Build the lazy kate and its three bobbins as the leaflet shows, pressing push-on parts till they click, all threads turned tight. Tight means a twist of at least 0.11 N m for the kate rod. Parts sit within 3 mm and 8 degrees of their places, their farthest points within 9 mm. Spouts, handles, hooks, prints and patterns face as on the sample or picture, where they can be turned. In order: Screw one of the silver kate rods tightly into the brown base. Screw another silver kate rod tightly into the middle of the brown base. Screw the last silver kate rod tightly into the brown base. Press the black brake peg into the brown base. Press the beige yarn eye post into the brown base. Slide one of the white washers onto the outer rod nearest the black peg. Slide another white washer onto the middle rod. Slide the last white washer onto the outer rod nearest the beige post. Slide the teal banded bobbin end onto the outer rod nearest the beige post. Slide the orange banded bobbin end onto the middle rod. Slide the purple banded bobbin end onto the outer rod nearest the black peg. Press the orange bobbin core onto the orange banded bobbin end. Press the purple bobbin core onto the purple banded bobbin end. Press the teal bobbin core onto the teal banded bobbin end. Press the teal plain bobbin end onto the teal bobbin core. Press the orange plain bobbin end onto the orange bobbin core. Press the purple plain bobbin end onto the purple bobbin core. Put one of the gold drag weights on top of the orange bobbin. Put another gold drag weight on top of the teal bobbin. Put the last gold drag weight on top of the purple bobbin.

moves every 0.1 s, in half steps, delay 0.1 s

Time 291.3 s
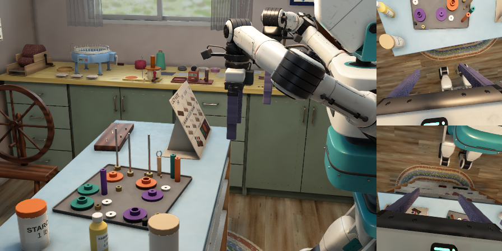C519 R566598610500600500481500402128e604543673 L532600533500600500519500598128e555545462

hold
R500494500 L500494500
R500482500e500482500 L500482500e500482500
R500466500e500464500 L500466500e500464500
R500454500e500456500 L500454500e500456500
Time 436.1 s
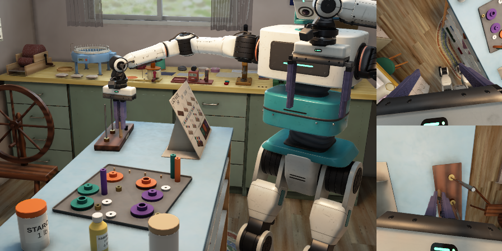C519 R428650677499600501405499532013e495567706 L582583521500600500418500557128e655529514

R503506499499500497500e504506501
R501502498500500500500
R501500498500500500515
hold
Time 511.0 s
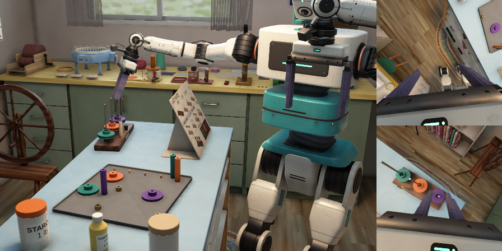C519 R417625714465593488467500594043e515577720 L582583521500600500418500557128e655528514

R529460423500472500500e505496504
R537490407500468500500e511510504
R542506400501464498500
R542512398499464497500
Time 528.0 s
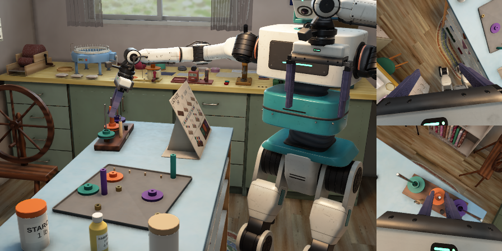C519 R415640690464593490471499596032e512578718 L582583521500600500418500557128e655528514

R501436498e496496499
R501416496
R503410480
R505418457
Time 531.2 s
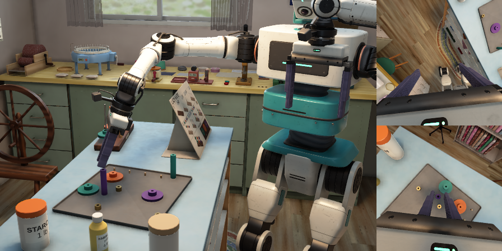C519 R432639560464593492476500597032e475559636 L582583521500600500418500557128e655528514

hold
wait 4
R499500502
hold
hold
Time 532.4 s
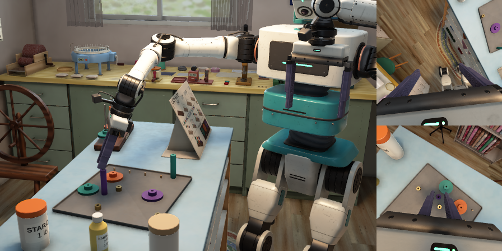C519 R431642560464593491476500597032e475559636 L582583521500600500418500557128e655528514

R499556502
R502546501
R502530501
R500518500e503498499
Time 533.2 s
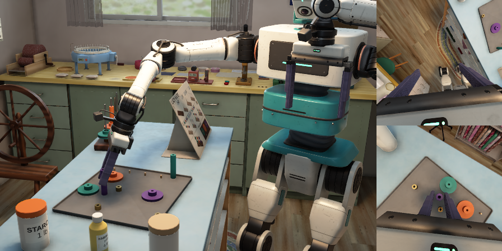C519 R432654560464593491476500597032e476565634 L582583521500600500418500557128e655528514

hold
hold
R500500500
hold
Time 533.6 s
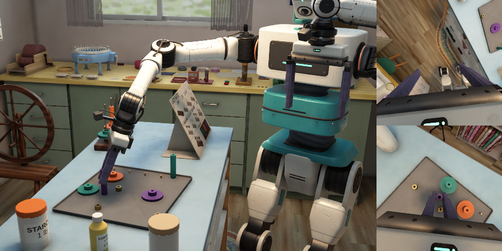C519 R432654560464593491476501597019e476565634 L582583521500600500418500557128e655528514

hold
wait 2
R499482502
R498462506
R498440523
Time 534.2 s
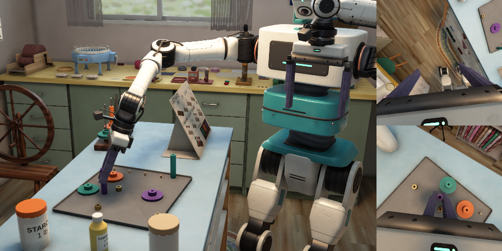C519 R431653561464593491476501597018e476564635 L582583521500600500418500557128e655528514

R497430544
R492440569500500500500
R491458590
R490468600
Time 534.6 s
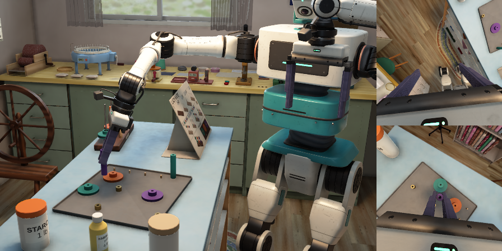C519 R431639570464593490476501597018e474558647 L582583521500600500418500557128e655528514

R490470600
R490470600
R490470600
R491470599
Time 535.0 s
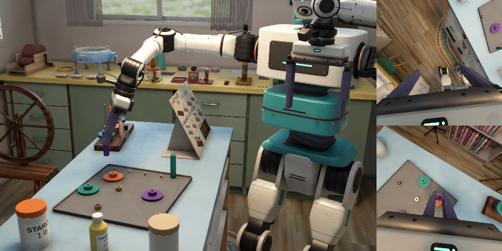C519 R428632593464593490476501597018e476558670 L582583521500600500418500557128e655528514

R491470599
R492472601
R490470600
R490470600
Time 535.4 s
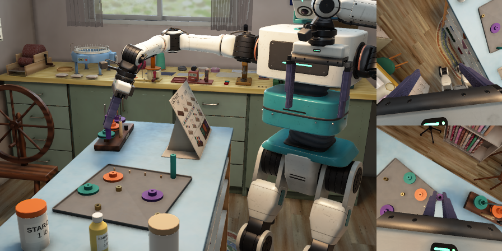C519 R426625615464593490476501597018e483561690 L582583521500600500418500557128e655528514

R491470599
R491470599e546530555
R490468600e542530544
R490468600e540528537
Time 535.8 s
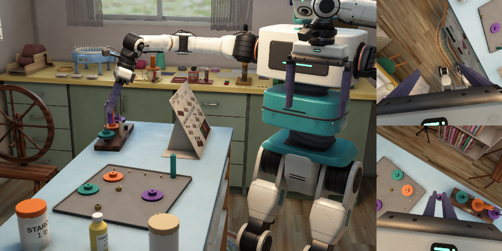C519 R424618638464593490476501597018e493566704 L582583521500600500418500557128e655528514

R491468599
R491468599
R490470600
R490472600
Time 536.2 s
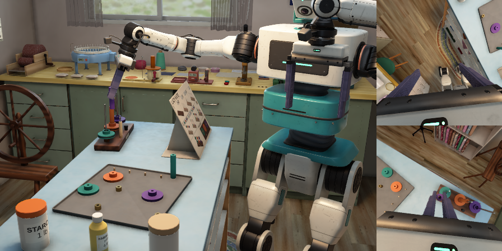C519 R422611660464593490476501597018e502572712 L582583521500600500418500557128e655528514

R490474600e521512514
R489480602e518514510
R489486604e516508510
R489494604e514502509
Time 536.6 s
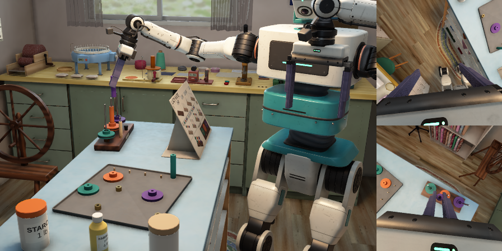C519 R420605683464593490476501597018e507574716 L582583521500600500418500557128e655528514

R490502600e512498508
R492508588e509502505
R493508574502500501500
R495506551
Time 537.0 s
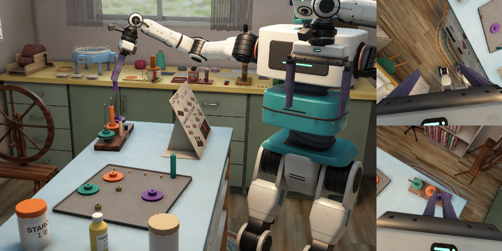C519 R418605705464593490476501597018e510575717 L582583521500600500418500557128e655528514

R497504533
R497502520
R499500510
R499500504
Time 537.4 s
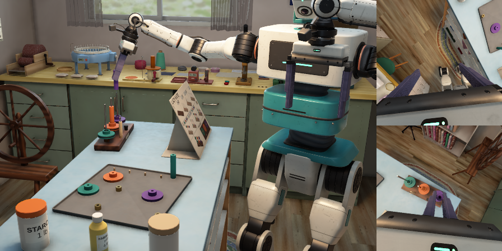C519 R417606713464593490476501597018e510574718 L582583521500600500418500557128e655528514

hold
hold
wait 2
R500512500
R501524498
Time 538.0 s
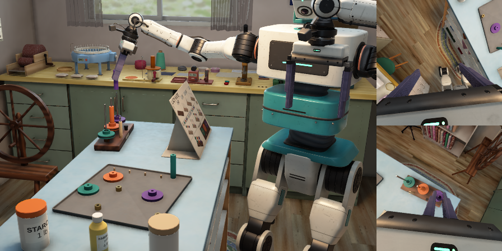C519 R417606714464593491476500597018e510574718 L582583521500600500418500557128e655528514

R500530500
R500534500
R501552503e512522502
R501568503e514526503
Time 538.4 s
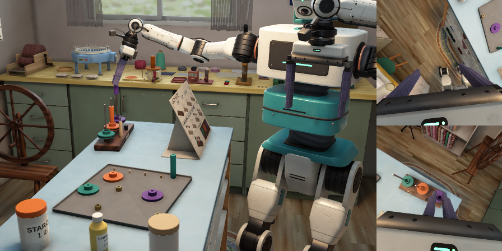C519 R417613714464593491476500597018e512576719 L582583521500600500418500557128e655528514

R499578502e512524502
R501578504502500501500e512520502
R501566504e510516501
R501550504e504514499
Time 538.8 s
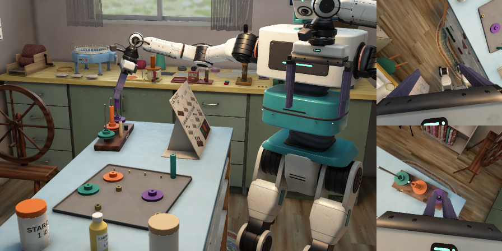C519 R417629714464593491475500597018e515581719 L582583521500600500418500557128e655528514

R501536504e499512497
R501526504
R501520504
R501520504
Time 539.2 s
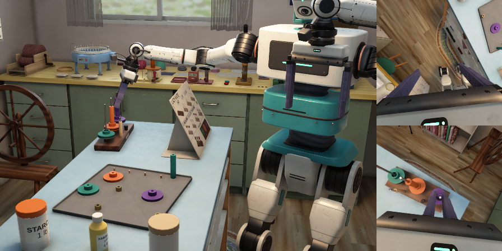C519 R417638714464593491475500597018e516584719 L582583521500600500418500557128e655528514

R501522503501500498500
R504522501
R506530500499500496500
R508536501
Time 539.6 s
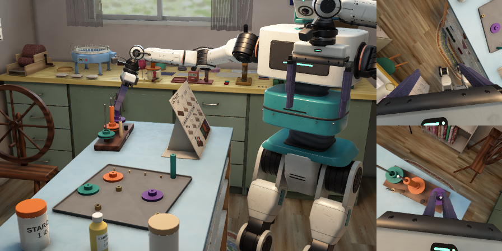C519 R417640714463593491475499597018e516584719 L582583521500600500418500557128e655528514

R508542501498500493500
R510546501
hold
hold
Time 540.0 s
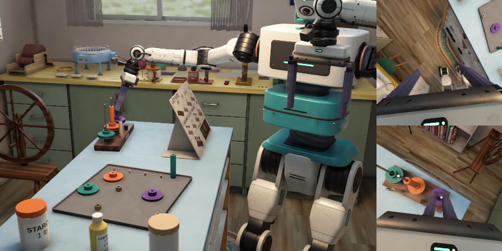C519 R417640714463592491475499597018e516584719 L583583521499600500418499557128e655528514

R508546501496516492500e503516497
R508544501496528492500e505516498
R508534503496526494500
R505524504498520495500
